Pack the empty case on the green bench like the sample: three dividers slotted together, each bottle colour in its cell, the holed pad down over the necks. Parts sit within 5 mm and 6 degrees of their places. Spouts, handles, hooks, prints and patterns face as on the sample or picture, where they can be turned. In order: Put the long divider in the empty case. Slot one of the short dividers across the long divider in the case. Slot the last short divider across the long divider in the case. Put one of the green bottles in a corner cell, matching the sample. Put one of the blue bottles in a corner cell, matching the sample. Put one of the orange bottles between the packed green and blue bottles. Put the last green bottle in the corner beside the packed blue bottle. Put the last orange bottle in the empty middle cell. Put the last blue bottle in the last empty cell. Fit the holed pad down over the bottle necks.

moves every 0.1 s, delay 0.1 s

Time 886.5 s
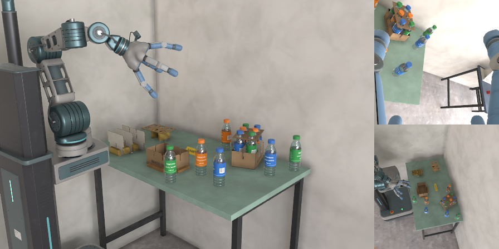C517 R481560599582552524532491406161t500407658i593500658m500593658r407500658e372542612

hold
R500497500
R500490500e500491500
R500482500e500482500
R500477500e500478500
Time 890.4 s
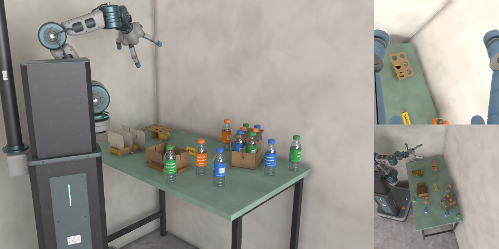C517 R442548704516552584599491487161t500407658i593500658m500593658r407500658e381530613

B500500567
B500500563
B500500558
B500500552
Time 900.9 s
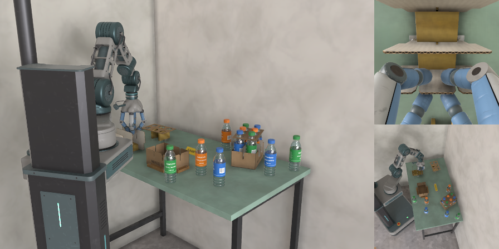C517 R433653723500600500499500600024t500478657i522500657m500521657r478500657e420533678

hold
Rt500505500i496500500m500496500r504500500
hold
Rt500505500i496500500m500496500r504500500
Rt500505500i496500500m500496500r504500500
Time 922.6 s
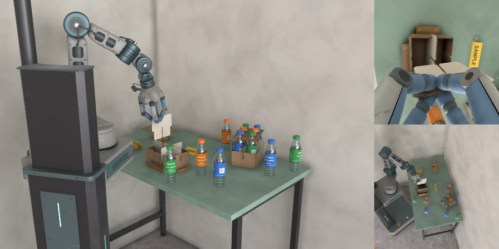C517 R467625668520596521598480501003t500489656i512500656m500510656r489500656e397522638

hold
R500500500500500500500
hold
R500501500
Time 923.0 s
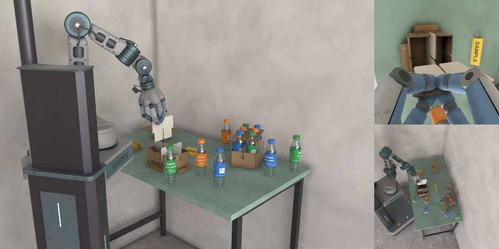C517 R468625668520596521598479499003t500489656i512500656m500510656r489500656e398522638

R500507500502500501500
R500513499503500501500
R500514499
R500513500501500500500
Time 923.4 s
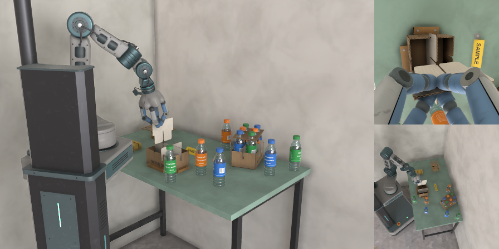C517 R468630667519595523598480498003t500489656i512500656m500510656r489500656e401522638

R500515500e512503498
R500518500
R499520499
R500522500
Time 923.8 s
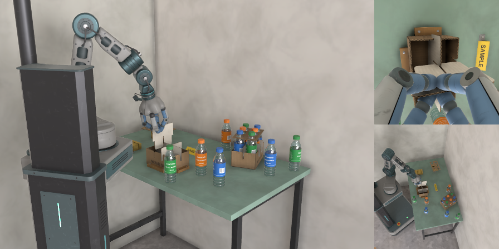C517 R467637667520595524598480498003t500489656i512500656m500510656r489500656e407523638

R500522500
R500519500
R500518500
R500518500
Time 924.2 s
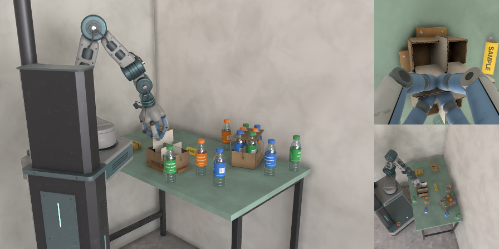C517 R468645667520595524598480498002t500489656i512500656m500510656r489500656e414525640

R500518500e512509500
R500517500
R500516500
R501515501
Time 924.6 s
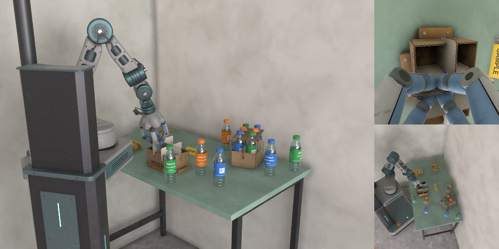C517 R467652667520595524598480498002t500489656i512500656m500510656r489500656e419529640

R501510501
R500504500
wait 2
Rt500509495i485500491m500484491r515500491
R500500500t500500499i499500500m500499500r499500500
Rt500498500i502500500m500502500r498500500
R500498500t500496500i504500500m500504500r496500500
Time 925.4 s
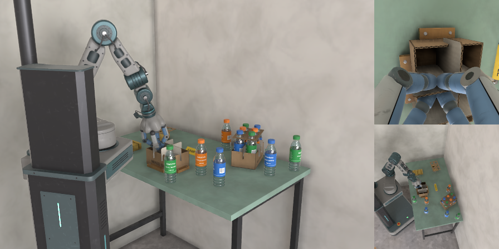C517 R467654667520595524598480498007t500486656i514500657m500512657r487500657e421530641

R500490500t500494501i507500500m500508500r493500500
R501482500t500497500i503500500m500505500r496500500
R503479500498500502500t500486501i514500501m500515500r486500501
R506482501496500503500t500480501i520500501m500521501r479500501
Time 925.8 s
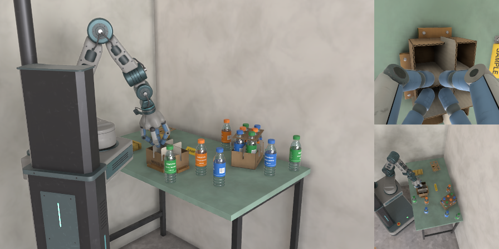C517 R468648667519596523598481498021t500480657i520500657m500520657r481500657e416527640

R509489502494500505500
R511496502493500506500m500511500
R513500502492500506500
R512500503492499506500t500499500
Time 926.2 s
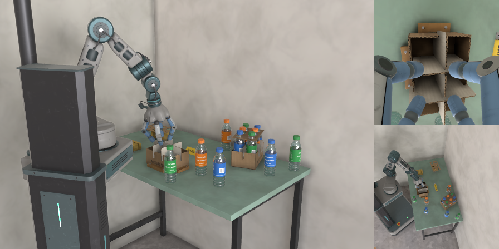C517 R472645668511599513599489500056t500463658i537500658m500537658r462500658e419528644

R512500502492499506500
R512501502492500506500
R510503502494500506500
R507505501496500504500
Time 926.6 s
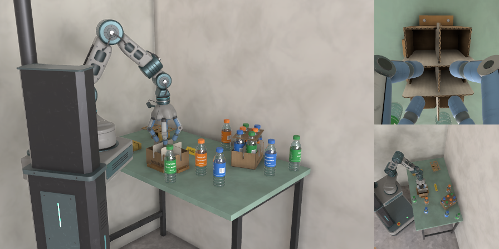C517 R477646668501600502600499501057t500462658i538500658m500538657r462500658e427530649

R504507500497500502500
R501509500
R500509500
R500509499
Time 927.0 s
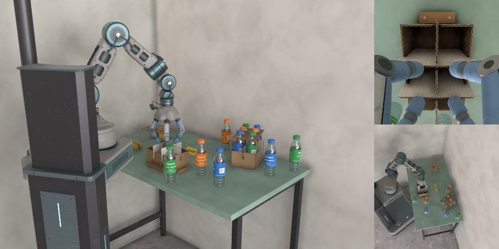C517 R478648668500600500600500502056t500463657i537500657m500537657r462500657e430532651

R500510500t500499500
Ri501500501m500502501
Ri502500501
hold
R499507500t500499501
R500496500500500500500
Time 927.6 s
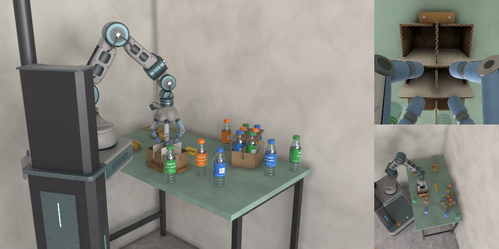C517 R478648668500600500600500502056t500462657i537500657m500537657r462500657e430532651

R502482500500499500500t500503501i497500501m500497501r504500501
R515464498501496498500t500505500i495500500m500495500
R529455495501492497500t500506500i494500500m500494500r505500500
R545461494502487496500t500502499i498500499m500498499r502500499
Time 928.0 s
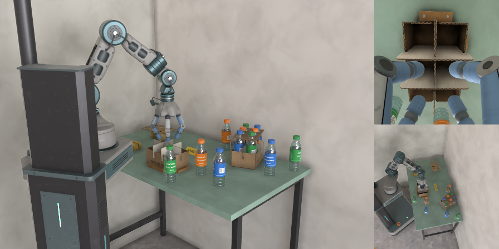C517 R482638668502600501600498506050t500465658i535500658m500535658r465500658e426528648

R557472493502483495500t500510497i486500495m500486495r515500495
R563482492502482494500t500501500i499500500m500499500r501500500e531508499
R565489491501481493500t500507498i489500497m500489497r510500497e535513499
R565494491501481492500t500497501i504500502m500504502r496500502
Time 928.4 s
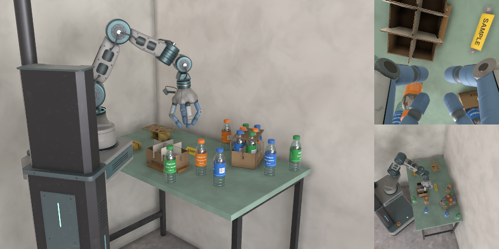C517 R510626664510599505594489533037t500471657i527500656m500527656r472500656e439531648

R565497491501481492500
R566499492501481491500
R566500492500481491500
R566500492499482491500
